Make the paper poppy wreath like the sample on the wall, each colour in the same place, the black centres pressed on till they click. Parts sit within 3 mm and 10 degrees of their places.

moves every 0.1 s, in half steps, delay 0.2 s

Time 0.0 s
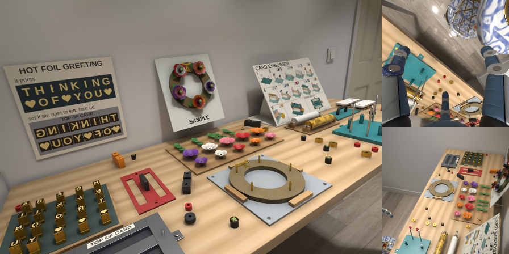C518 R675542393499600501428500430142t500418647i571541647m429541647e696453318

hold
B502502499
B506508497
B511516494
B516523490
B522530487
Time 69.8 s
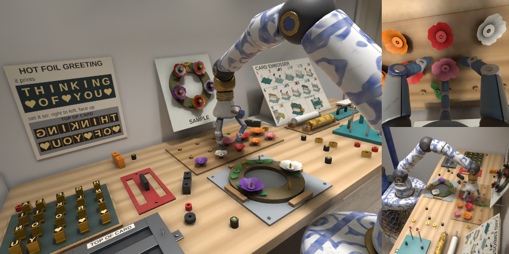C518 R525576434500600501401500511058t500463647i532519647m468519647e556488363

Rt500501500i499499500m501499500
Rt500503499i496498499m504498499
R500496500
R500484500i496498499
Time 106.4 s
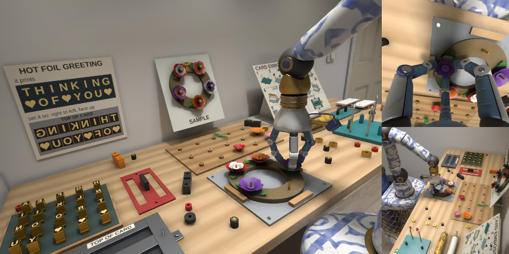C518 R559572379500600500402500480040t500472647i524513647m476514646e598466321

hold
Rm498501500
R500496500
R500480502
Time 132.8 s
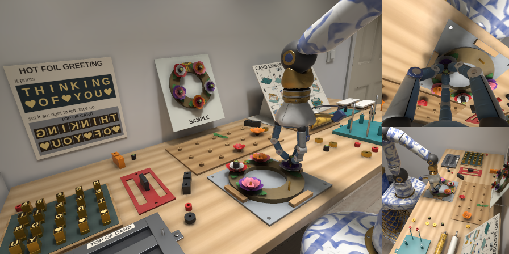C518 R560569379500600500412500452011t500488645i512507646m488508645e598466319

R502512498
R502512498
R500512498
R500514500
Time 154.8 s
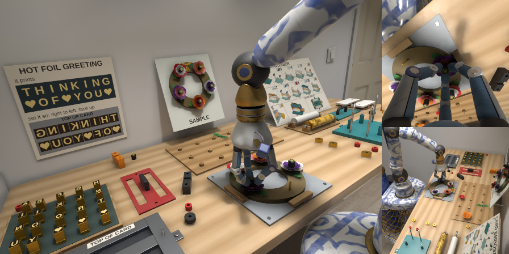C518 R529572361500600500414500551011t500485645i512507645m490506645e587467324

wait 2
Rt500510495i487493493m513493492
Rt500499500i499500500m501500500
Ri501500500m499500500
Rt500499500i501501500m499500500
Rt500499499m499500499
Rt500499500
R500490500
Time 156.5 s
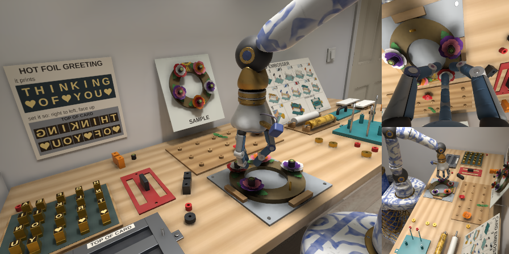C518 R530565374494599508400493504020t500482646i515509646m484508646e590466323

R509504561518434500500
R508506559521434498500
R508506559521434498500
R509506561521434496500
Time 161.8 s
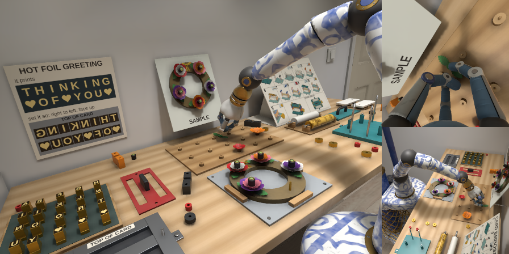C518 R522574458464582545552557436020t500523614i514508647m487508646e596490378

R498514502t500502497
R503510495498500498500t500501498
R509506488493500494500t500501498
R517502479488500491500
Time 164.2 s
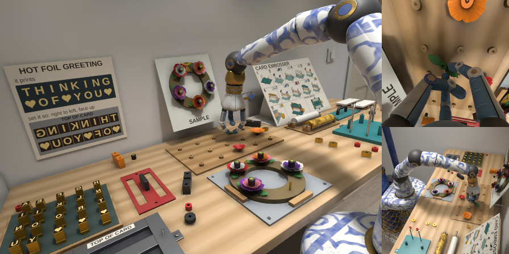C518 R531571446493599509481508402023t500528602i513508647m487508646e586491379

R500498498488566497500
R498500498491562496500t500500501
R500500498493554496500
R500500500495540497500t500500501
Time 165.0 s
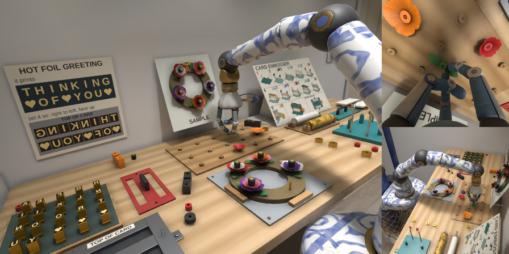C518 R531571445500600500422500437023t500528602i513508647m487508646e579494381

hold
R500500500t500500501
hold
Rt500497507i503502501m497501502
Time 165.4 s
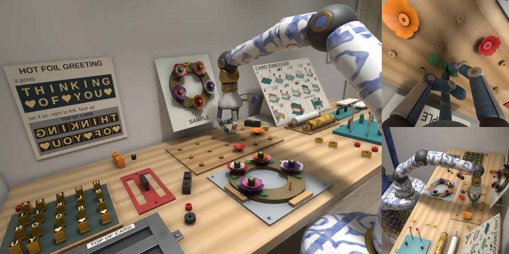C518 R532571445500600500422500438023t500528601i513508647m487508646e579493380

Rt500479530i517510505m483509506
Rt500441547i537521505m463521506
Rt500413539i549528500m452528500
Rt500416515i542524495m458524494
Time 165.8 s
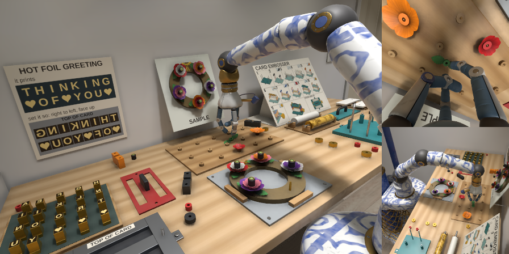C518 R532571445500600500422500438033t500506633i529517652m471517652e579494380

Rt500448499
Rt500474494
hold
Rt500495498
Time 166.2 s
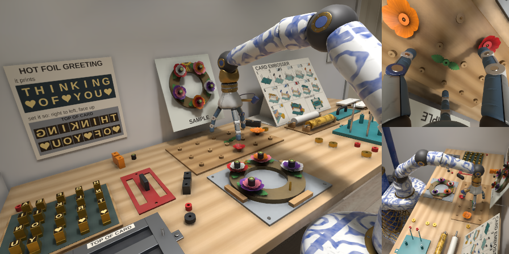C518 R532571445500600500422500438142t500423649i569540648m431540647e579494380

Rt500500499i501501499m501500500
Rt500509503i494496502m506497502
hold
Rt500509503i494496502m506496502
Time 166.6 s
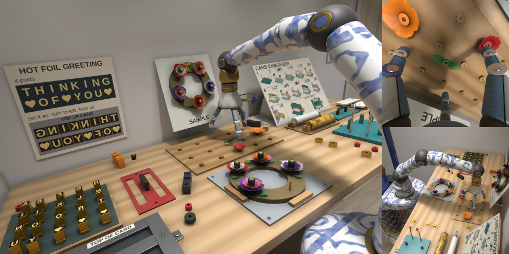C518 R532571445500600500422500438142t500421647i569540647m431540647e579493380

Rt500509503i494496502m506496502
Rt500509502i494497502m506496502
Rt500509502i493497502m506496502
Rt500509502i493497502m507497502
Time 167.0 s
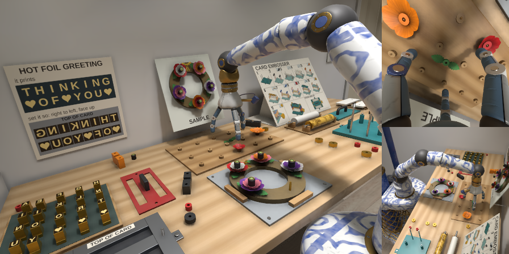C518 R532571445500600500422500438123t500434651i562535650m438535649e579494380

Rt500509501i494496501m507497501
Rt500509501i494496501m507497501
Rt500509501i494496501m506496501
Rt500508501i494496501m506496501
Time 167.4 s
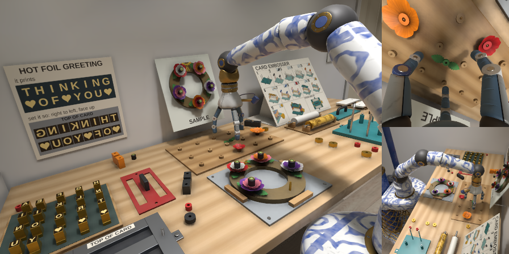C518 R532571445500600500422500438102t500446653i553531652m447531651e579493380

Rt500506500i494496501m506496501
R500504500t500485493i512507495m489506495
R498514500500498500500t500488493i509506494m492505495
R498520500500496500500t500497494i506504495m495503495
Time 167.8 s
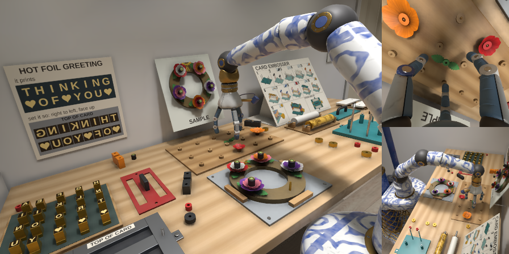C518 R532571445500600500422500438095t500449652i550529652m450529652e579494381

R498520500500496500500t500510497i497499497m503498497
R498514500t500513499i493496499m507496499
Ri491495500m510494500
R500502500t500502500i490494500m511494500
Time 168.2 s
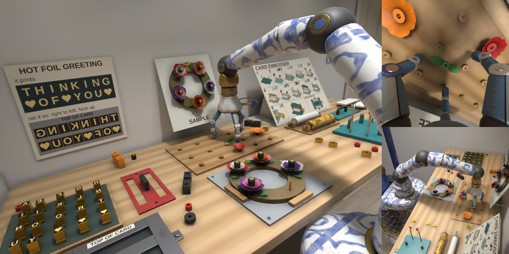C518 R531575445500600500423500436098t500450646i553531647m448530646e579495381

Ri490494500m510494500
Rt500500501i490494499m510494496
R500498500t500507496i490494495m510494492
Rt500511491i490494490m511494488
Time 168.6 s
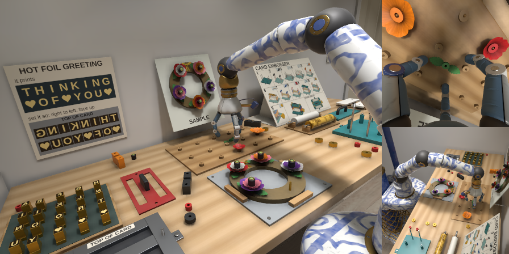C518 R531576445500600500423500436075t500453647i540523646m463522645e579495382

Rt500511489i489494488m511494490
Rt500512490i490494491m510494494
R500504500t500509494i491495495m503498497
R500512498500498500500i497498498m503498499
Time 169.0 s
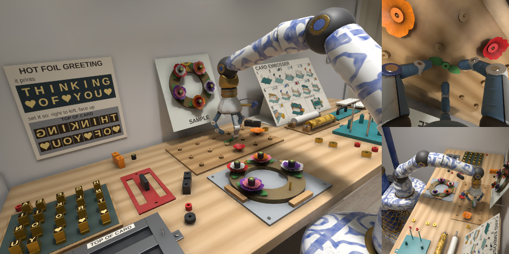C518 R531576445500600500423500436047t500467636i528516635m474515634e579495382

R500518498t500503499i497498499m502499499
R500520500t500503500
R500518500t500497502i493496497m506497497
R500518500t500502500i499499500m501499500
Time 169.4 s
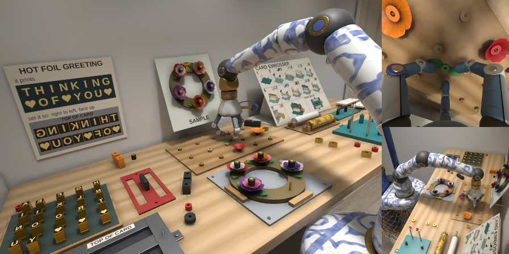C518 R531579445500600500424500435037t500473633i523513633m477513632e578495382

R500516500
R500510500
R500504500
R500502498
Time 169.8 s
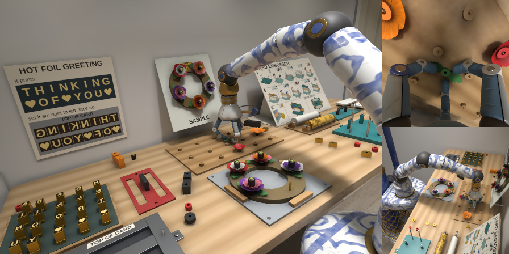C518 R531582445500600500424500435033t500475633i521512632m479512632e578496383

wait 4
Rt500499500
hold
Rt500499501
hold
hold
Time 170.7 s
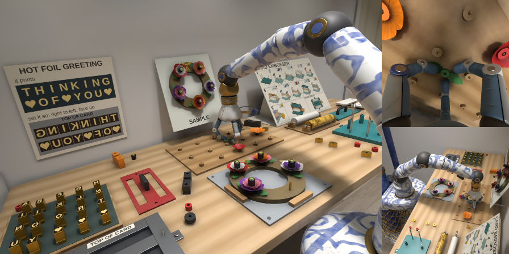C518 R531582445500600500424500435033t500475632i522512632m479512632e578496383

hold
hold
Rt500499501
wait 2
Rt500504501i496498500m504498500
hold
Rt500504500i496498500m504498500
Rt500503500i496498500m504498500
Rt500503500i496498500m504498500
Ri496498500m504498500
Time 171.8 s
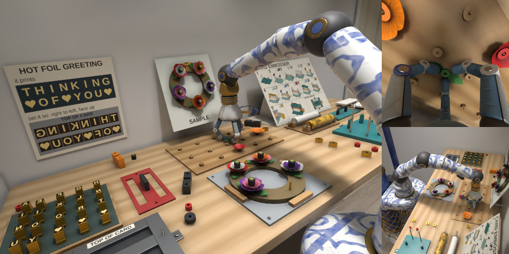C518 R531582445500600500424500435025t500480632i518510632m482510632e578496383

Rt500503500i496498500m504498500
Rt500503501i496497500m504498500
Rt500503501i496497500m504498500
Rt500503501i499500500m500500499
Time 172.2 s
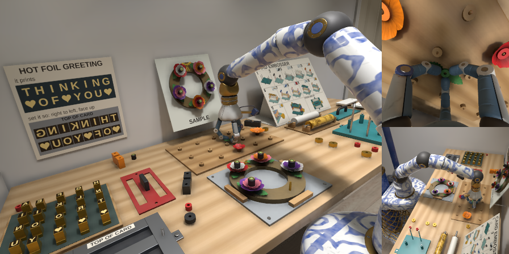C518 R531582445500600500424500435016t500483632i513508633m487508633e578496383

Rt500499500i498499499m502499499
Rt500501498i495498496m505497496
R501496496i494497496
R506480491t500502499m505497497
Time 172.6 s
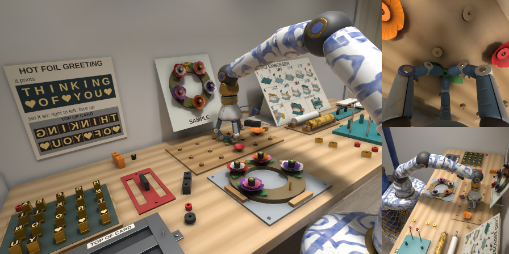C518 R531582445500600500424500435013t500485632i513507633m487507633e578496383

R514464474
R525454450t500503499i496498498
R534452427500502500500
R537456414
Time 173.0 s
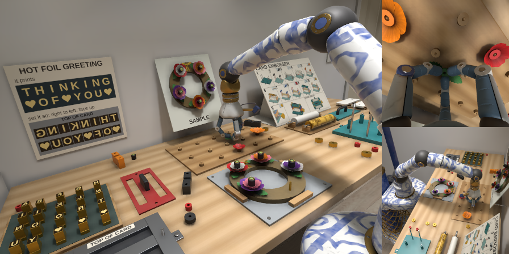C518 R533577441500600500424500435012t500485632i512506632m488506632e582489377

R532464407498504500500
R527474403498506500500
R522482398498506500500
R516488395498506500500
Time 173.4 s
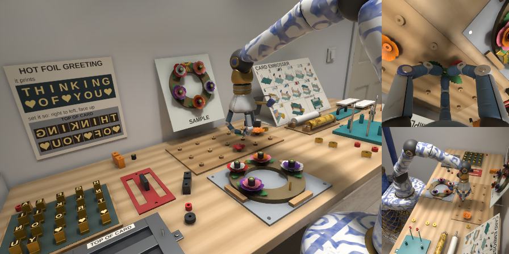C518 R540569422500600501422500437012t500485632i512506632m488506632e587476359

R516492395498508500500
R514496395498508500500
R514496395498508500500
R514496397498508500500
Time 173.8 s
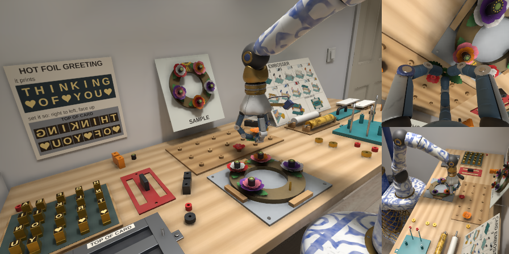C518 R544567400500600501419500441012t500485632i512506633m488506632e588468337

R514496395498508500500
R515496393496508499500
R513500399496506499500
R511504408498506500500t500503497m505499498
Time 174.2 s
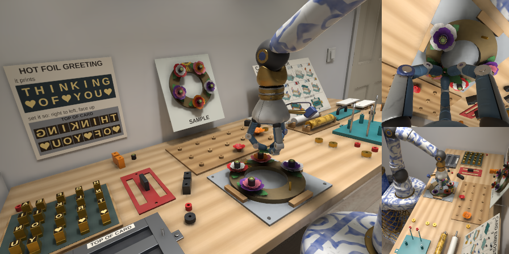C518 R548566375500600501415500447012t500485632i512506633m488506632e587467313

R509510428498506500500
R506516452
R503516474
R502508490t500500501i495499497m505498497
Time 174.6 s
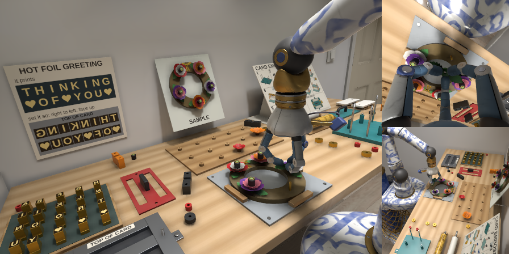C518 R550568360500600501413501450011t500486631i512506633m488506632e589469297

hold
hold
Ri495499497
hold
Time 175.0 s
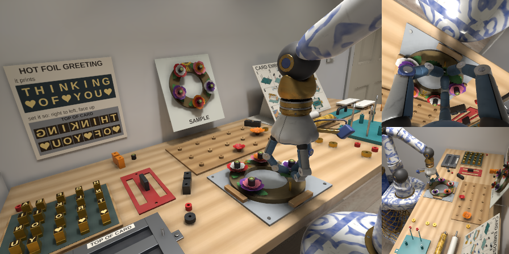C518 R551570358500600500413500450010t500487631i512505632m488505632e589469297

hold
hold
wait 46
R500486500500502500500
R498478500
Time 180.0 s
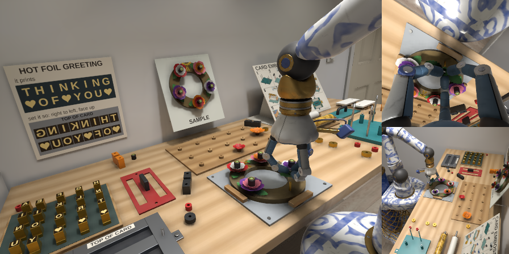C518 R551570358500600500413500450010t500487631i512505632m488505632e589469297

R496494499500502500500
R496514501500502500500e492500507
R496516501
hold
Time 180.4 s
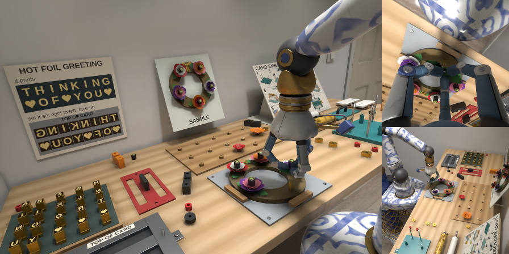C518 R550568358500600500413500451010t500487631i512505632m488505632e589470296

hold
hold
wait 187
R500488500t500504498i490497494m509496494
R498474500t500509494i484493488m515493488
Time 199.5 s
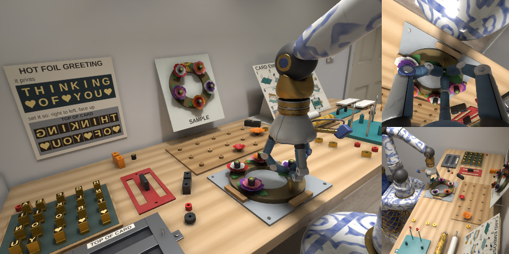C518 R550569358500600500413500452010t500487631i512505632m488505632e589470297

R491468506t500510493i482492485m517492485
R481470514m518494486
R478484518t500502499i483496488m517496488
R483498515t500497502i488500493m512500493
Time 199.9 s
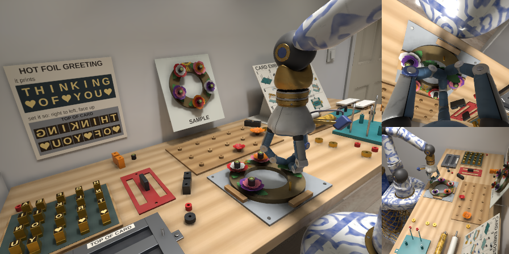C518 R547563359500600500413500451003t500495626i512500631m488500631e589470296

R490502508t500494504i493503497m507503497
Rt500492505i497505500m503505500
hold
R502500500t500501500i491499495m509499495
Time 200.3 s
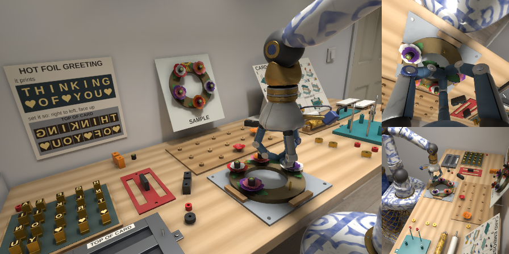C518 R545563361500600500413500451007t500490629i512503632m488503632e588469300

R512500509500506500500t500505497i488496492m511496492
R529502518500512500500m512495492
R549502531500518500500i488496492m512496492
R565502540500524500500i487497491m513497491
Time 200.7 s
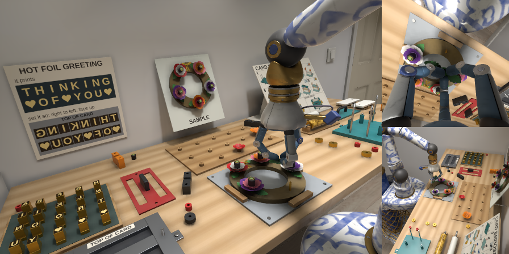C518 R548563363500600500411500455006t500492628i512502632m488503631e588469300

R574504546500528500500t500501499m513497491
R577504549500530498500t500502499i486497491m514497491
R577504551500530498500i485497490m515497490
R577504551500530498500t500502499
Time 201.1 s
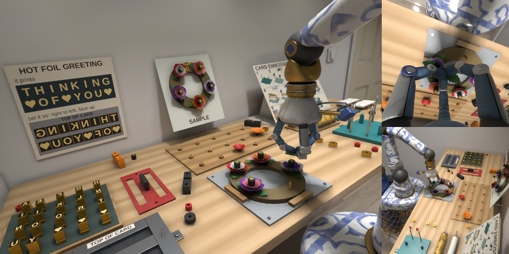C518 R565564374499600500403499476004t500493627i512501631m488501631e588468303

R575514549500528498500t500501499i486498490
R570526544502526498500t500497502i491500495m509500495
R556546534502522498500t500493504i496504499m504503499
R536564524500516498500t500495503i495503498m505503498
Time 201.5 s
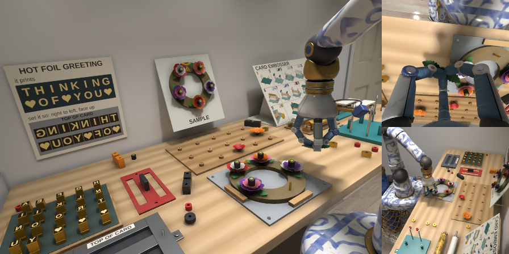C518 R579567383499600500400499494005t500493628i512501631m488501631e588467312

R518564512t500502499i488498492m512498492
R505554505t500509494i482493485m518493485
R500542500
R500530500i481495486
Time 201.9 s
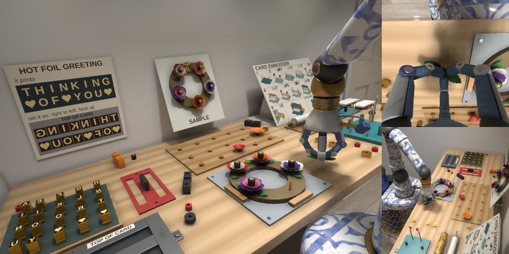C518 R584580387500600499400500502005t500492628i512501631m488502631e591466324

R500516498502500500500i481496486m519495486
hold
hold
Rm519496486
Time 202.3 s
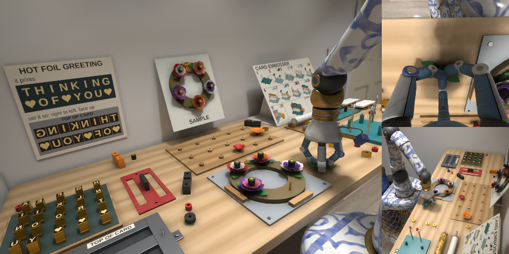C518 R584584387500600500400500502003t500495626i512500631m488500630e591467327

hold
Rt500501499i483497488m517497488
Rt500498502i487500493m512500493
Rt500494504i492503497m507503497
Rt500492505i497505500m503505500
Ri497505500
Rt500499501i494500497m506500497
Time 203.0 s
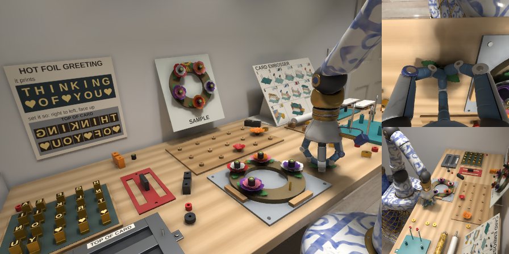C518 R584584387500600500400500502006t500491628i512501631m488501631e591467327

Rt500498501i496501497m504501497
Rt500491502i504505499m496505499
Rt500485503i512509501m489509501
Rt500484503i513509501m487509501
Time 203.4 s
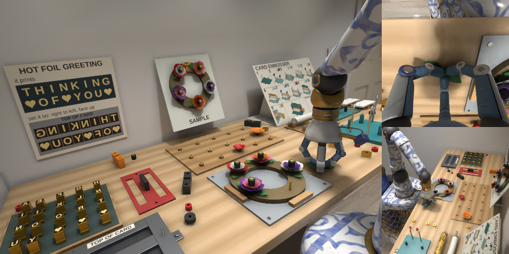C518 R584584387500600500400500502009t500488630i512504632m488505632e591467327

Ri511507501
Rt500496500i505503500
hold
hold
